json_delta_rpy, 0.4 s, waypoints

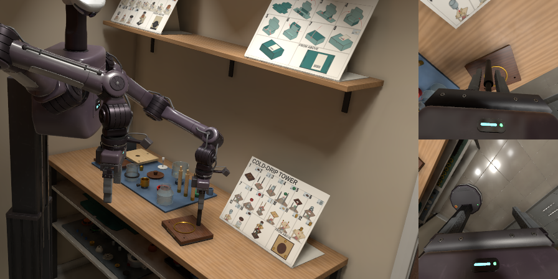R 269 -396 416, 0 0 -100, 0 -100 0, 110. L 515 146 117, 0 0 -100, 4 -100 0, 29. Base. Camera 502 -1574 997, 1 94 -33, 99 2 10

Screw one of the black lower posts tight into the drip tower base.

{"right": {"position": {"x": 0.2, "y": -0.1, "z": -0.1}, "rotation": {"roll": -0.1, "pitch": -0.1, "yaw": 0.0}}, "left": {"position": {"x": 0.1, "y": -0.2, "z": -0.4}, "rotation": {"roll": 0.2, "pitch": 0.1, "yaw": 16.7}, "grip": 0.00}, "base": {"forward": 0.0, "left": -0.1, "turn_left": 0.0}}
